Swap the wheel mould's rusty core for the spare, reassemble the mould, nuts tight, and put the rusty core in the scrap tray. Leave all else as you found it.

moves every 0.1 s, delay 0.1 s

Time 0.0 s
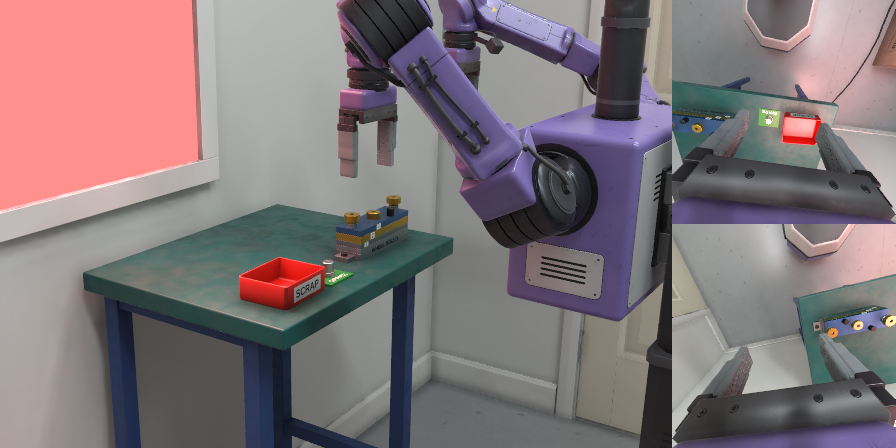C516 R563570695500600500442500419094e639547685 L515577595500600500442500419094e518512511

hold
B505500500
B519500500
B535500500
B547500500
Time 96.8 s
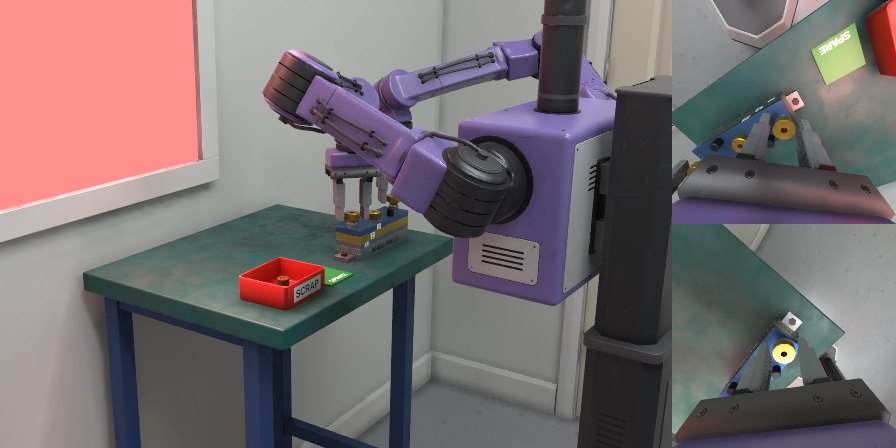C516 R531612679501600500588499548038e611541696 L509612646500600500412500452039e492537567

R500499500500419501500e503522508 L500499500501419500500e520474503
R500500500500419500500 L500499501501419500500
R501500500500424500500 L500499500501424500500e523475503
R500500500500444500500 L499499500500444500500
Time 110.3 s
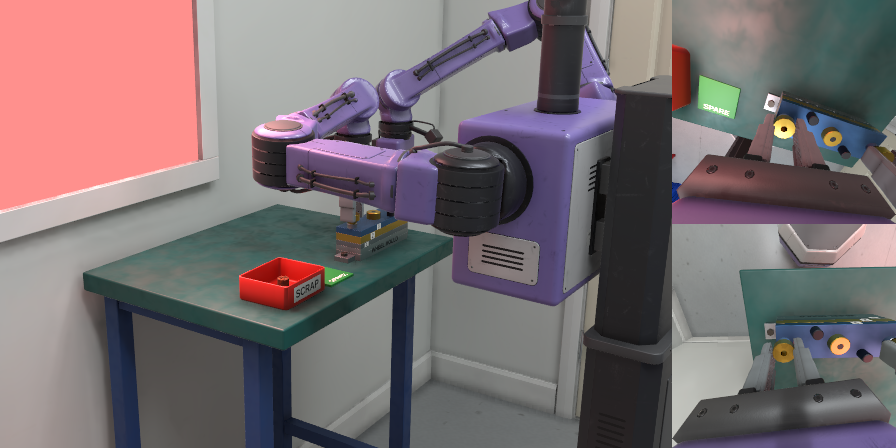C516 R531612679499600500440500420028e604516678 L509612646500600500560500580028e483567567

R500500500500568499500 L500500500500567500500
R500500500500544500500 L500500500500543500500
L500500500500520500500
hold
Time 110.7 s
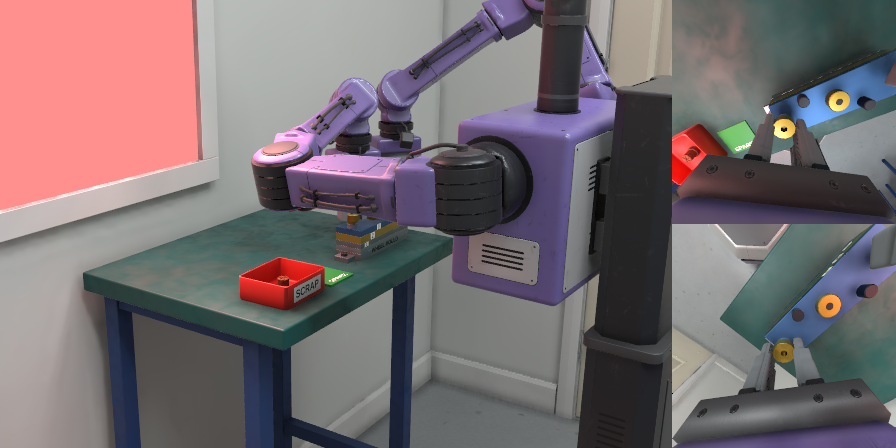C516 R531612679500600500405500467028e601511670 L509612646500600500594500533028e484573568

hold
hold
R500500500500475500510 L500500500500475500510e499494499
R500500500500450500500 L500500500500450500500
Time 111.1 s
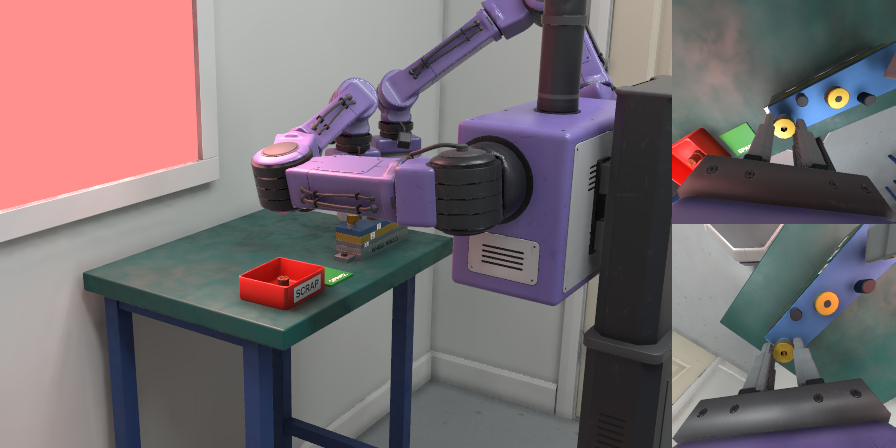C516 R531612679500600500406500465037e601511671 L509612646500600500594500535038e484573567

R500500500500429500500e516524533 L500500500500429500500e498475497
R501500500500421500500 L500499500500422500500
R500499500501420500500e516530532 L500499500500420500500e500471497
R500499500501419500500 L500499500500419500500
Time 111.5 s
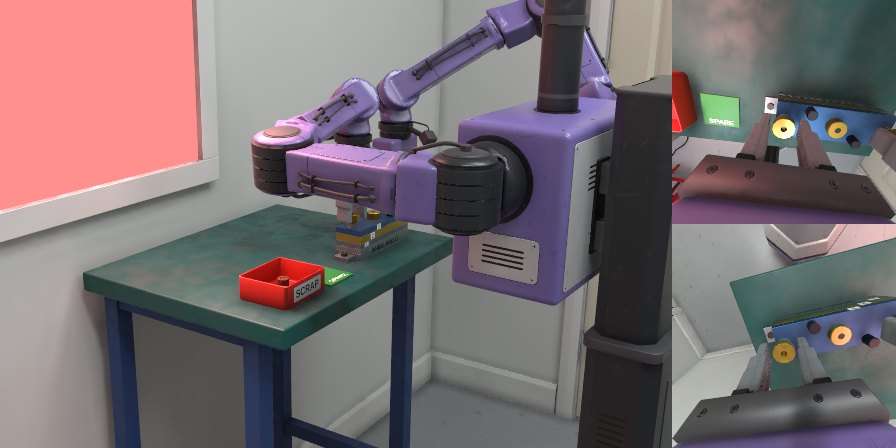C516 R531612679500600500451500413038e604517679 L509612646500600500549500587038e483567567

R500500500501419500500 L500500500500419500500e502473497
R500500500500419500500 L500500500500419500500
R500500500500420500500e509529521 L500500500500419500500e505472498
R500500500500420500500 L500499500500419500500
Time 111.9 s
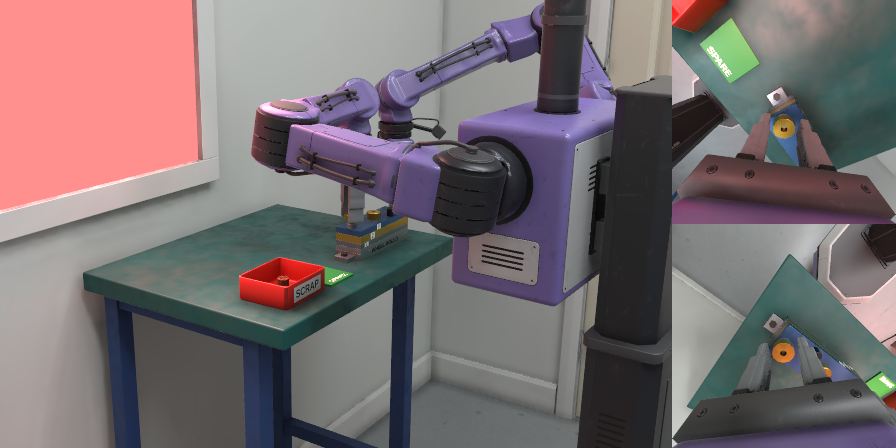C516 R531612679500600500548500412038e609528689 L509612646499600500453500588038e484555566

R500500500500420500500 L500499500501419500500e507472498
R500500500500419500500 L500499500500419500500
R500499500500419500500e505526513 L500500499500419499500e510472500
R500500501500419500500 L500499500500419499500
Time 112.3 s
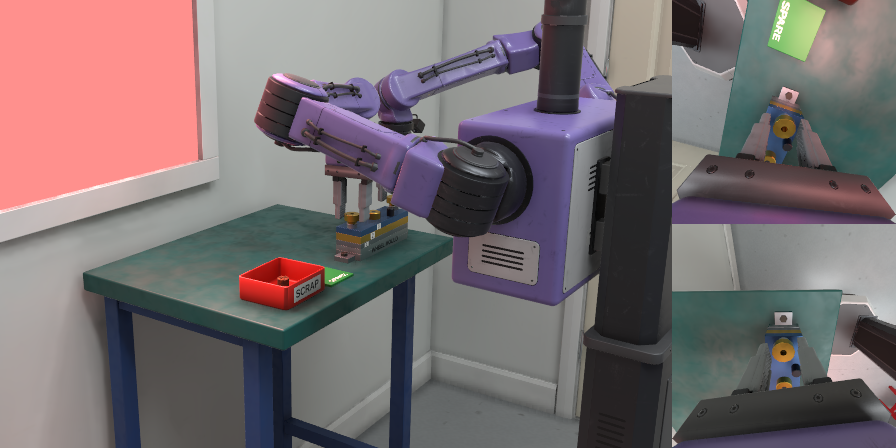C516 R531612679500600500598500482038e611536694 L509612646500600500402500518038e487545566

R500500501500419500500 L499499500500419500500e514472500
R500500500500419500500 L500499500500419500500
R500500500500419500500e503521508 L500500500500419500500e518473502
R500500500500419500500 L500500499500419500500
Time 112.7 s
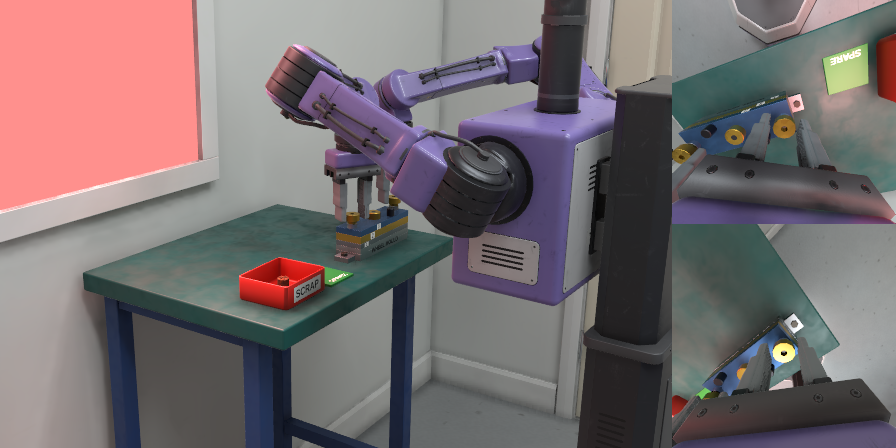C516 R531612679500600500575500566038e611544697 L509612646500600500425500434038e493535567

R500500500500419500500 L500500500500419500500e522473503
R500499500500424500500 L500499500500424500500
R500499500500444500500 L499499500501444500500
hold
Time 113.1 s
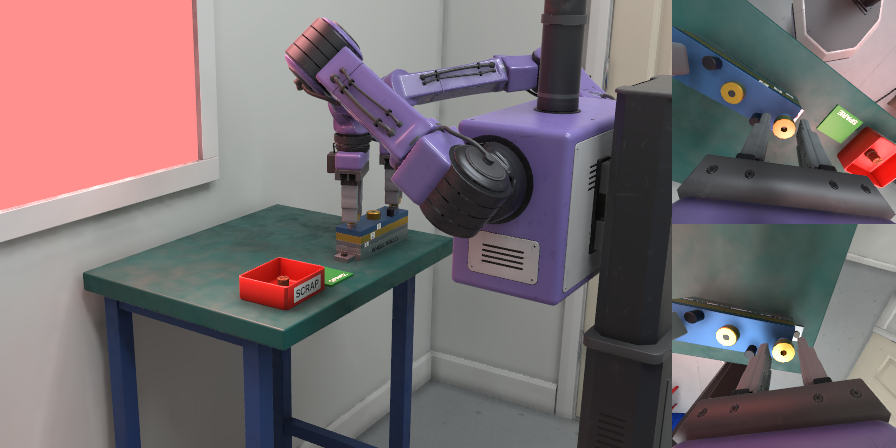C516 R531612679500600500501500600038e612549699 L509612646500600500499500400038e500527568

L500500499500488500500
hold
L500500500
hold
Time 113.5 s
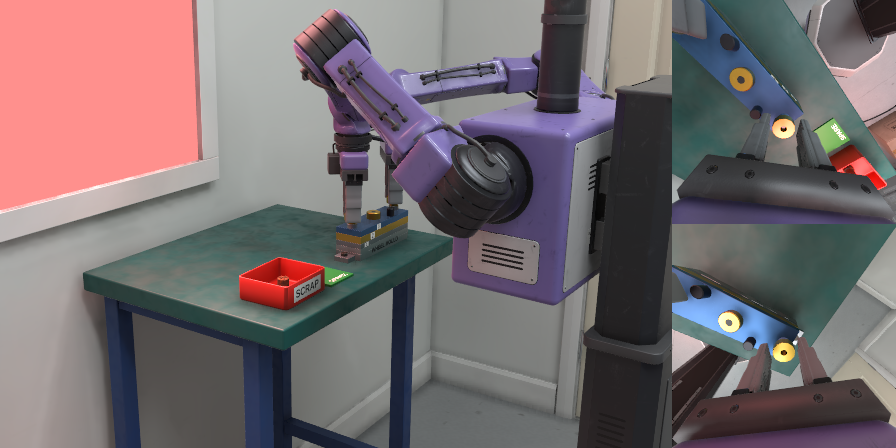C516 R531612679500600500491500600038e612549699 L509612646500600500510500400038e501526569

hold
R500500499500525501462e501499499 L500500500500525500462e489510497
R500500499500549501500 L500500500500550500500
R500500500500571500500 L500500500500572500500e475526495
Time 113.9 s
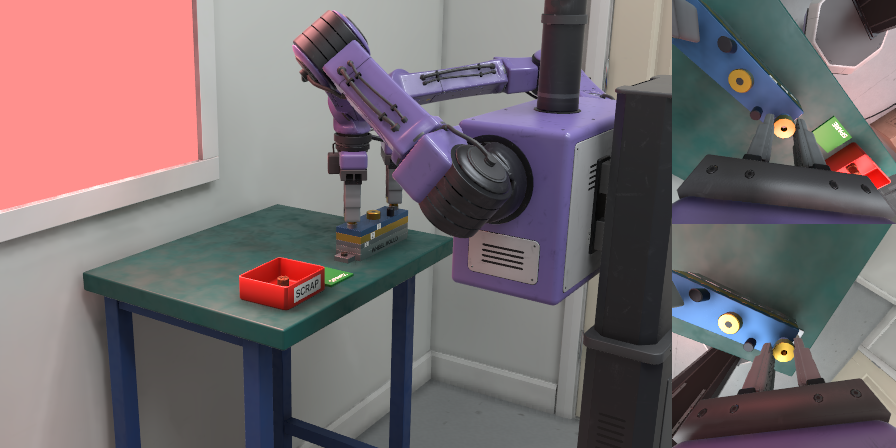C516 R531612679500600500511500599029e612549699 L509612646500600500490500400029e499528568

R500500500500578500500 L500500500500579500500
R500500500500581500500e499482494 L500500500500581500500e475531496
R500500500500581500500 L500500500500581500500
R500500500500581500500 L500500500500581500500e480532497
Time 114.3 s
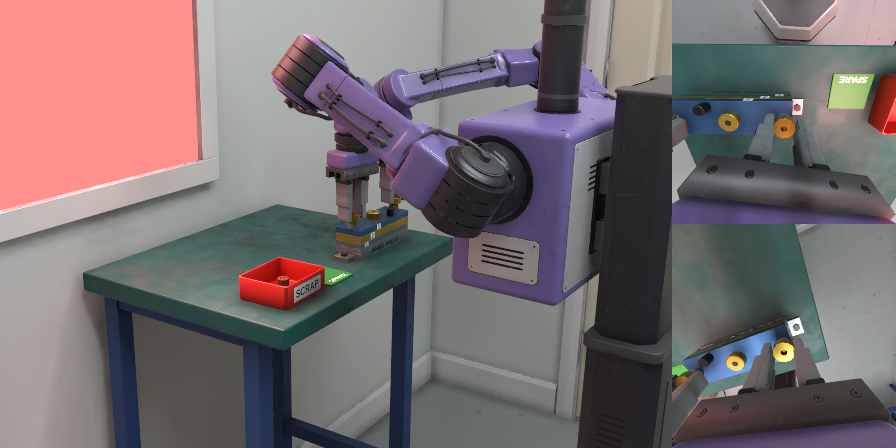C516 R531612679500600500583500556029e611543697 L509612646500600500417500444029e491537567

R500500500500581500500 L500500500500581500500
R500500500500581500500e497478490 L500500500500581500500e485532499
R500500500500581500500 L500500500500581500500
R500500500500581500500 L500500500500581500500e489532500
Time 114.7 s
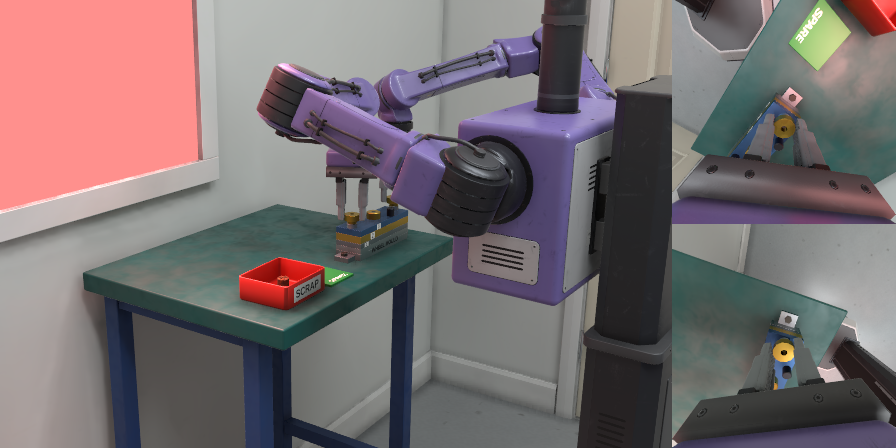C516 R531612679500600500595500470029e610536693 L509612646500600500405500530029e486547566

R500500500500581500500 L500500500500581500500
R500500500500581500500e494475484 L500500500500581500500e493532501
R500500500500581500500 L500500500500581500500e494531501
R500500500500581500500 L500500500500581500500e496532503
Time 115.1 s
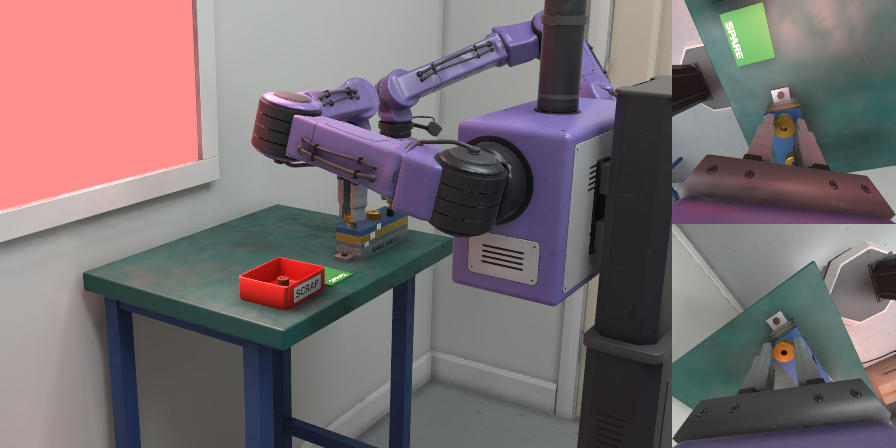C516 R531612679500600500536500407029e609528688 L509612646500600500464499593029e484556566

R500500500500581500500 L500500500500580500500
R500500500500581500500 L500500500500581500500e499530503
R500500500500577500500 L500500500500577500500
R500500500500557500500e489480479 L500500500500556500500e501522503
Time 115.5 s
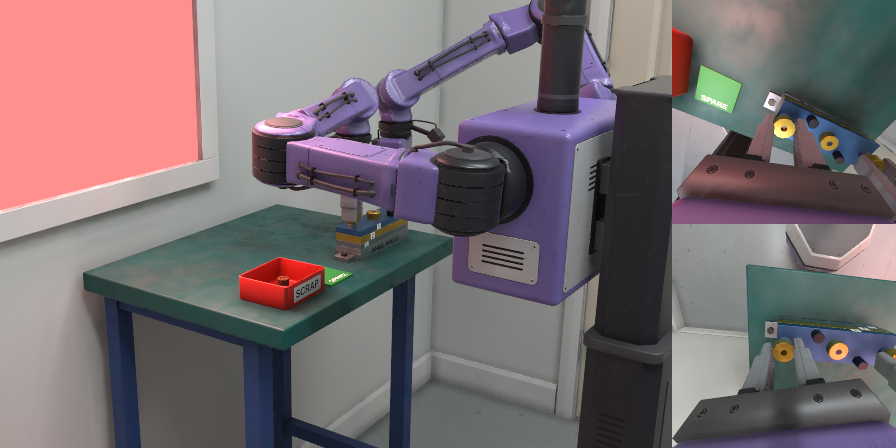C516 R531612679500600500451500413029e605518680 L509612646500600500550500587029e483566567

R500500500500533500500 L500500500500532500500
hold
hold
R500500500
